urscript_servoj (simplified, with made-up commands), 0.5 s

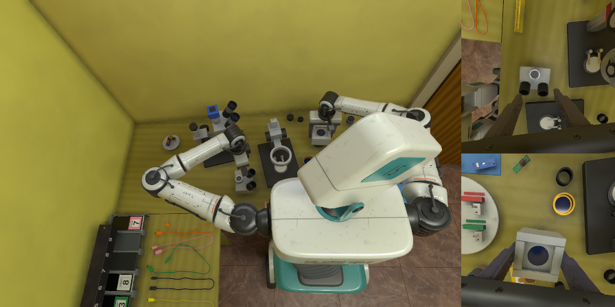R joints 87 15 -106 70 -87 73 -120, 535 -81 81, 0 0 -100, 9 100 0, 83. L joints 99 71 -100 130 -89 87 -15, 341 280 189, 0 0 -100, 97 26 0, 68. Torso joints 374. Base. Camera -135 156 1240, 45 15 -88, 2 -99 -16
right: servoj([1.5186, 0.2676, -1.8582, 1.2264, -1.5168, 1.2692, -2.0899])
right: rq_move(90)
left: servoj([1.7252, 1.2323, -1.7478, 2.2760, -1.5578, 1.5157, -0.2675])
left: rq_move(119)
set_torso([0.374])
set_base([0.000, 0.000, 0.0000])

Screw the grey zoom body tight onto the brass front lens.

right: servoj([1.5452, 0.2755, -1.8458, 1.2454, -1.5042, 1.2944, -2.0837])
right: rq_move(109)
left: servoj([1.7253, 1.2337, -1.7478, 2.2777, -1.5583, 1.5155, -0.2672])
set_base([0.000, 0.000, -0.0005])
